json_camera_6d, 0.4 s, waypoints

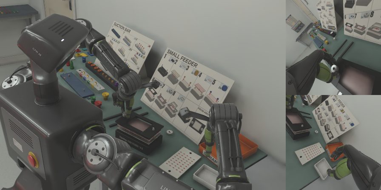R 215 170 927, -5 86 51, 28 -48 83, 40, tips 15 19 124, 23 74 125, 6 74 125, -10 40 66, -21 40 59. L -67 73 1166, -4 86 51, 28 50 -82, 19, tips 15 -28 124, 24 -62 125, 6 -64 125, -10 -43 56, -22 -42 51. Base. Camera 1563, 5 -86 -50
{"right": {"position": [0.215, 0.170, 0.927], "rotation": [-0.958, -0.183, 0.220, 0.282, -0.476, 0.833], "gripper": 0.040, "thumb": [0.015, 0.019, 0.124], "index": [0.023, 0.074, 0.125], "middle": [0.006, 0.074, 0.125], "ring": [-0.010, 0.040, 0.066], "little": [-0.021, 0.040, 0.059]}, "left": {"position": [-0.067, 0.073, 1.166], "rotation": [0.960, -0.106, 0.261, 0.278, 0.497, -0.822], "gripper": 0.019, "thumb": [0.015, -0.028, 0.124], "index": [0.024, -0.062, 0.125], "middle": [0.006, -0.064, 0.125], "ring": [-0.010, -0.043, 0.056], "little": [-0.022, -0.042, 0.051]}, "base": [0.000, 0.000, 0.000]}

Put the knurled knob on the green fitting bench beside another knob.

{"right": {"position": [0.215, 0.169, 0.927], "rotation": [-0.958, -0.183, 0.220, 0.282, -0.476, 0.833], "gripper": 0.040, "thumb": [0.015, 0.019, 0.124], "index": [0.023, 0.075, 0.125], "middle": [0.006, 0.074, 0.125], "ring": [-0.010, 0.040, 0.065], "little": [-0.022, 0.040, 0.059]}, "left": {"position": [-0.068, 0.072, 1.168], "rotation": [0.646, -0.357, 0.675, 0.762, 0.362, -0.537], "gripper": 0.006, "thumb": [0.014, -0.042, 0.121], "index": [0.023, -0.058, 0.124], "middle": [0.006, -0.059, 0.123], "ring": [-0.010, -0.044, 0.056], "little": [-0.021, -0.042, 0.051]}, "base": [0.000, 0.000, 0.000]}
